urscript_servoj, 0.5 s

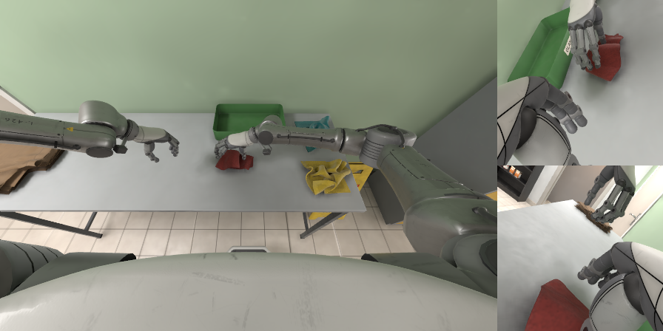R joints 57 34 -75 99 86 -31 -29, 558 81 848, 0 29 -96, -1 96 29, 104, tips 9 -9 133, 25 109 136, 6 112 136, -12 112 131. L joints 91 86 -126 129 60 -20 24, 502 323 933, -9 10 -99, -63 76 14, 50, tips 13 -18 134, 25 -84 135, 7 -84 135, -12 -84 132. Torso joints 769. Base. Head 0 57. Camera 126 2 1454, 54 0 -84, 0 -100 0
servoj([0.9883, 0.5906, -1.3021, 1.7292, 1.5041, -0.5469, -0.5034]) # right
rq_move(0) # right
set_thumb([0.009, -0.009, 0.133]) # right
set_index([0.025, 0.109, 0.136]) # right
set_middle([0.006, 0.112, 0.136]) # right
set_ring([-0.012, 0.112, 0.131]) # right
servoj([1.5877, 1.4961, -2.1972, 2.2561, 1.0504, -0.3442, 0.4162]) # left
rq_move(133) # left
set_thumb([0.013, -0.018, 0.134]) # left
set_index([0.025, -0.084, 0.135]) # left
set_middle([0.007, -0.084, 0.135]) # left
set_ring([-0.012, -0.084, 0.132]) # left
set_torso([0.769])
set_base([0.000, 0.000, 0.0000])
set_head([0.0006, 0.9987])

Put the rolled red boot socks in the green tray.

servoj([1.0366, 0.5426, -1.3640, 1.7298, 1.2893, -0.6232, -0.2477]) # right
set_index([0.025, 0.112, 0.135]) # right
rq_move(134) # left
set_thumb([0.013, -0.018, 0.133]) # left
set_index([0.024, -0.084, 0.135]) # left
set_middle([0.007, -0.084, 0.136]) # left
set_ring([-0.012, -0.085, 0.132]) # left
set_head([0.0023, 0.9985])
